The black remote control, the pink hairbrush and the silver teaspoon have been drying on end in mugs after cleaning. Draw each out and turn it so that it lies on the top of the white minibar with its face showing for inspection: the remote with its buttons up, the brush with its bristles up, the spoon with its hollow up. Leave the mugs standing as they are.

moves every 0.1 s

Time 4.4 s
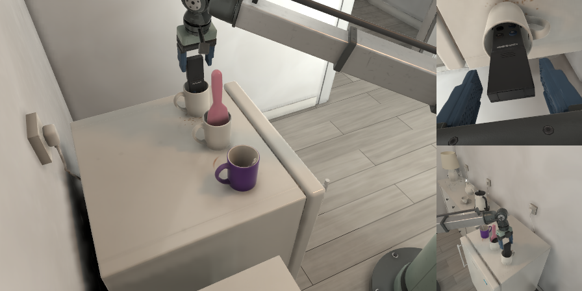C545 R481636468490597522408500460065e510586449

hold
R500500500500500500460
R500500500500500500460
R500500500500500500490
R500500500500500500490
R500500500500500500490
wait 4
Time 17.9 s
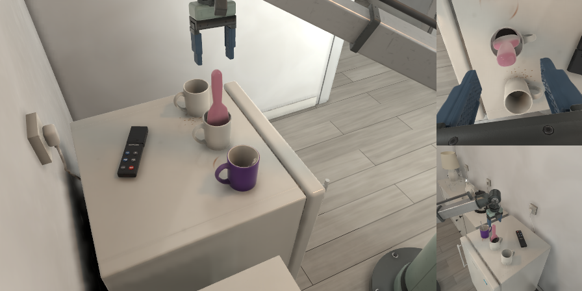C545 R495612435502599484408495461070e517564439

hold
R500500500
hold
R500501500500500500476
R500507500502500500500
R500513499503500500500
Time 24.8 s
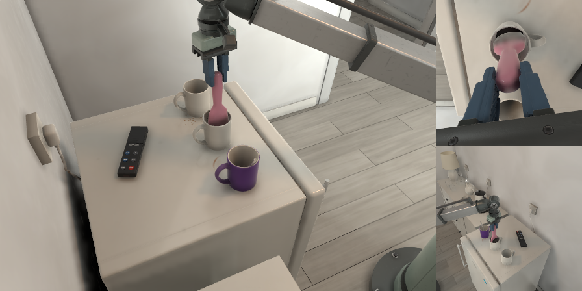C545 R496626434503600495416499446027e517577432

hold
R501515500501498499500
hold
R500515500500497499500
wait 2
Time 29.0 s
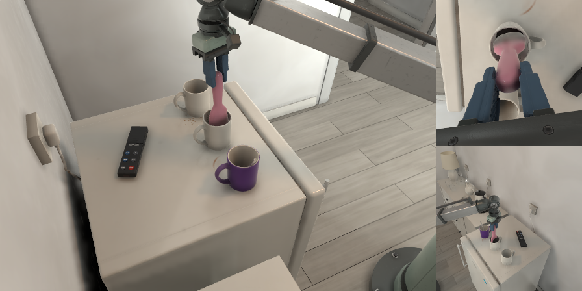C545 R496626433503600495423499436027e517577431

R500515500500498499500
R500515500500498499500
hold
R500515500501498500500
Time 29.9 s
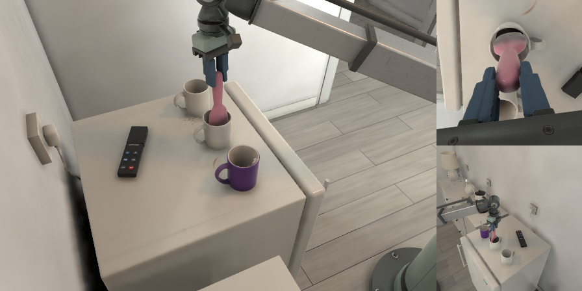C545 R496626433503600495424499434027e517577431

R500498500501501499500
R500497501501503500500
R500496500500505500500
R500497500500506500500
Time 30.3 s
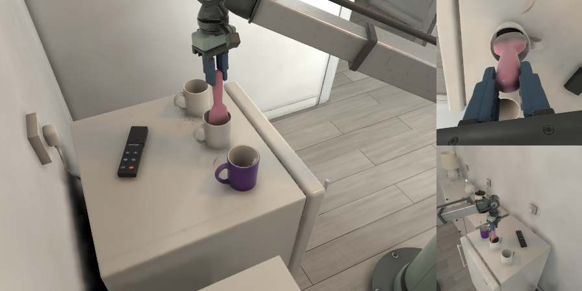C545 R496625434503600495421500438027e517576431

R500497500500506500500
R500497500500505500500
R500496500500505500500
R500493500
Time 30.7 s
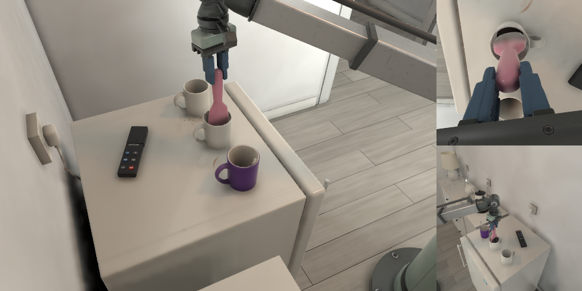C545 R496624433503600495417500444027e517575431

R500491500
R500493500
hold
hold
hold
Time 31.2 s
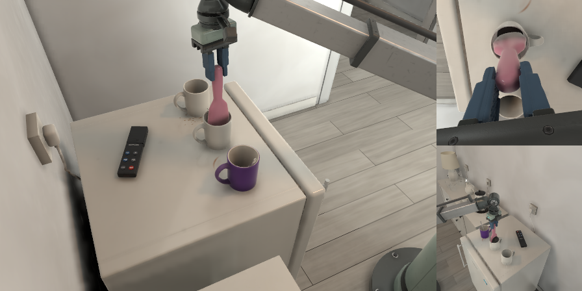C545 R496622433503600495417500444027e517573431

R501492500
R501483500500500501500
R502473500
R503470500500500502500
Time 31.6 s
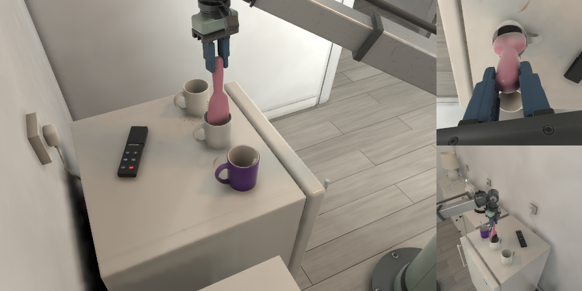C545 R497614433502600495417499444027e518567431

R504467499501500502500
R505470499501500502500
R505473499501500502500
R505478499500500502500
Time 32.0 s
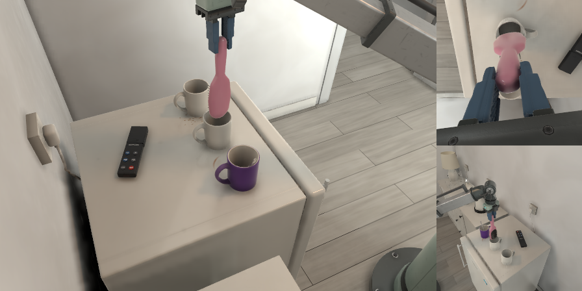C545 R499603433499600496417497444027e521556431

R502488499
R501495500
hold
hold
R494500493503501502500
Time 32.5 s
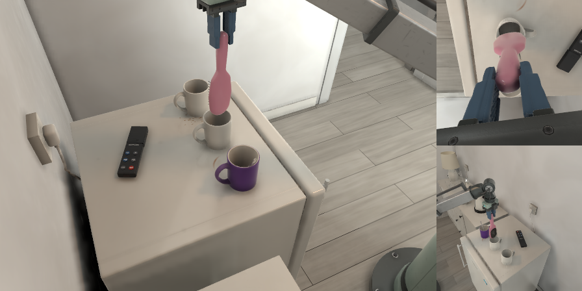C545 R499600433498600496417496444027e522553431

R487499485505501503500
R480500476508502505500
R474503471511503506500
R470509466514504507500
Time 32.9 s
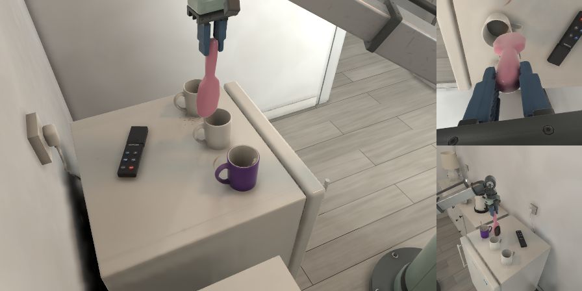C545 R492600425492599507416497447027e519554417

R466514462516504508500
R468520464516505508500
R470525467516505508500
R476527473515504508500
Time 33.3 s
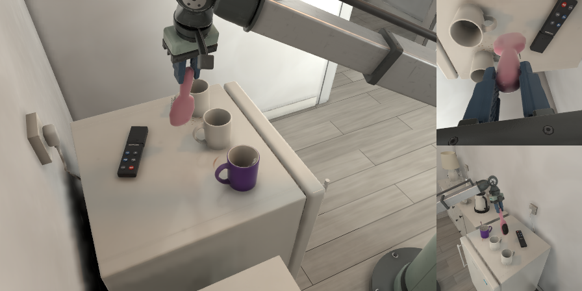C545 R480607411484595528413499451027e512564392

R481526477513503507500
R485526482512503506500
R489524486510503504500
R492520489509503503500
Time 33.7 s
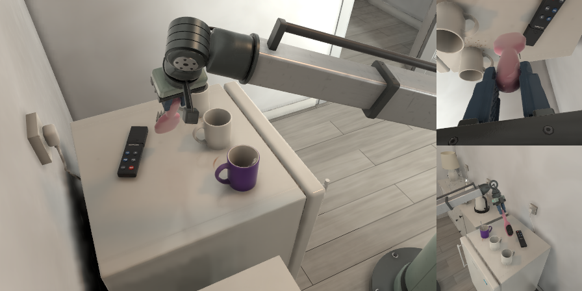C545 R473618402477586546410499456027e509578376

R495516493507502503500
R498509496
hold
hold
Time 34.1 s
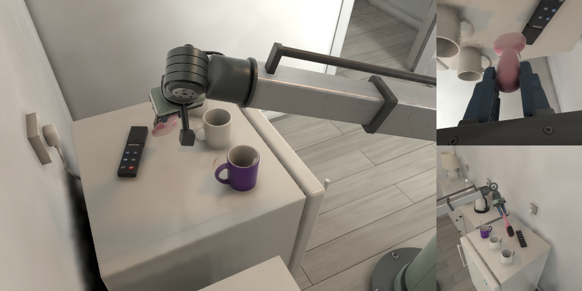C545 R471623400475581553409500458027e509584371

R500505497502500501500
R500511495503501501500
R500516493504501501500
R501518493504501502500
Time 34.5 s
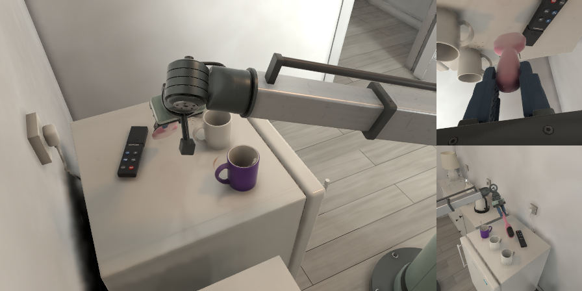C545 R471627398475579556409500459027e509588369

R501521491504501502500
R501523490505501502500
R500524489505501502500
R502527488505502502500
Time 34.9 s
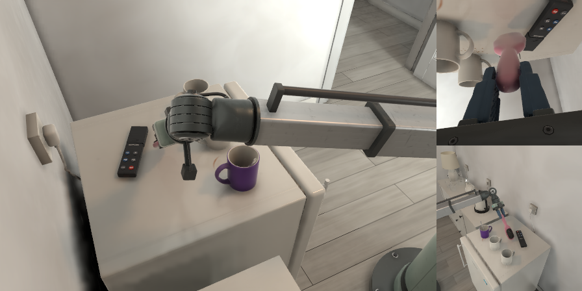C545 R471637394473574561408500460027e511599362

R504529486503501502500
R507531482
R508534481500500500500
R508536480
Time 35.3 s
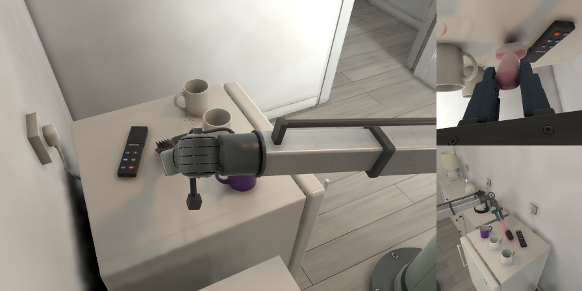C545 R474649387472571564408500461027e514612355

R507535483
R506532487
R504530490
R503527492
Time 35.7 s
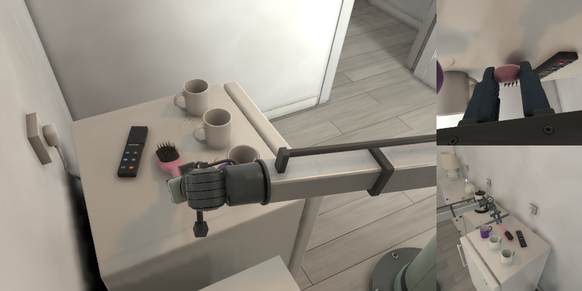C545 R476663381473572564408500461027e516624350

R502523495
R501520497
R501517498498500499500
R500515499
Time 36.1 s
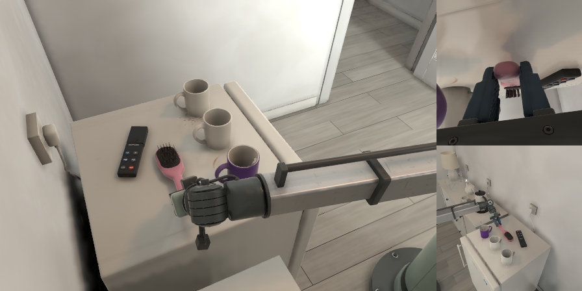C545 R477670380473571564408500461027e517631348

R500513499
R500512499
hold
R500503500
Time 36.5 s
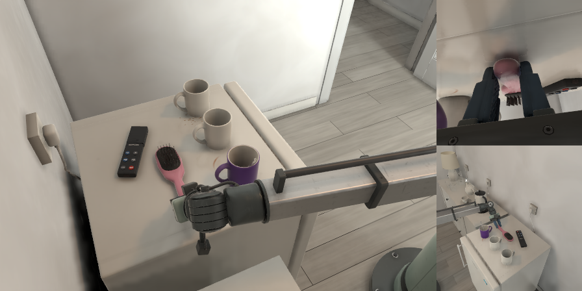C545 R477675380473572564408500461027e517635348

R500501500
hold
R500501500500500500515
hold
hold
